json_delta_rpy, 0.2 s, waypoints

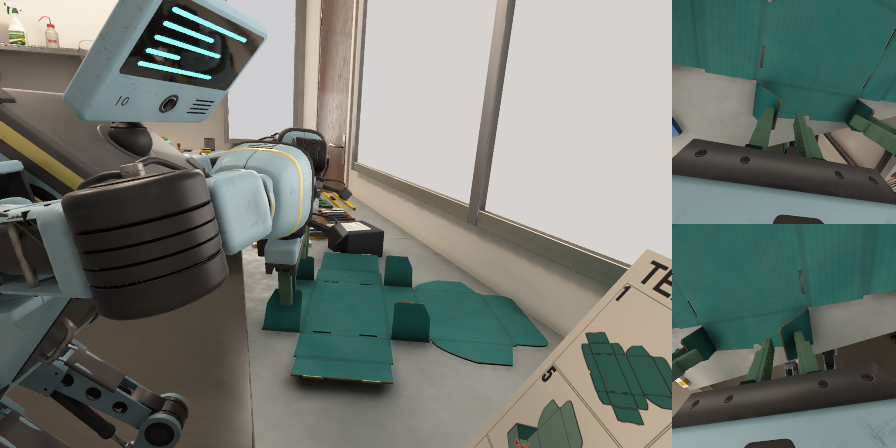R 442 -69 61, 2 24 -97, -8 -97 -24, 30. L 455 92 77, -2 -25 -97, -8 -96 25, 29. Base. Camera 497 -709 351, 3 97 -25, 100 -2 5

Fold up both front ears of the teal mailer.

{"right": {"position": {"x": 2.5, "y": 18.5, "z": -15.0}, "rotation": {"roll": 4.7, "pitch": -0.3, "yaw": -0.1}}, "left": {"position": {"x": -0.3, "y": -15.3, "z": -28.1}, "rotation": {"roll": -4.7, "pitch": 0.4, "yaw": 0.0}, "grip": 0.28}, "base": {"forward": -0.2, "left": 0.0, "turn_left": 0.0}}
